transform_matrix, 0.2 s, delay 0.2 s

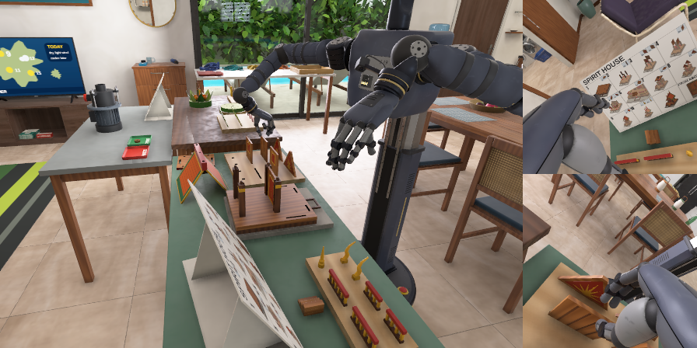R 271 -473 150, -4 2 -100, -96 27 5, 22, tips 15 28 124, 23 65 125, 6 66 126, -10 40 66, -21 39 60. L 550 319 382, 0 0 -100, -100 0 0, 96, tips 15 12 123, 21 -106 124, 4 -106 125, -13 -107 122, -28 -104 102. Base. Camera 1028 725 632, -47 -76 -44, -85 52 1
right matrix: -0.269 -0.962 -0.045 0.271 -0.963 0.268 0.019 -0.473 -0.007 0.048 -0.999 0.150; gripper: 0.022; thumb: 0.015 0.028 0.124; index: 0.023 0.065 0.125; middle: 0.006 0.066 0.126; ring: -0.010 0.040 0.066; little: -0.021 0.039 0.060
left matrix: 0.000 -1.000 -0.001 0.550 -1.000 0.000 0.000 0.319 0.000 0.001 -1.000 0.382; gripper: 0.096; thumb: 0.015 0.012 0.123; index: 0.021 -0.106 0.124; middle: 0.004 -0.106 0.125; ring: -0.013 -0.107 0.122; little: -0.028 -0.104 0.102
base: 0.000 0.000 0.000

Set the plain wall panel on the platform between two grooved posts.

right matrix: -0.270 -0.962 -0.043 0.271 -0.963 0.269 0.018 -0.472 -0.006 0.046 -0.999 0.147; thumb: 0.015 0.027 0.124; index: 0.023 0.064 0.125; middle: 0.006 0.066 0.125
left matrix: 0.000 -1.000 0.001 0.550 -1.000 0.000 0.000 0.320 0.000 -0.001 -1.000 0.382
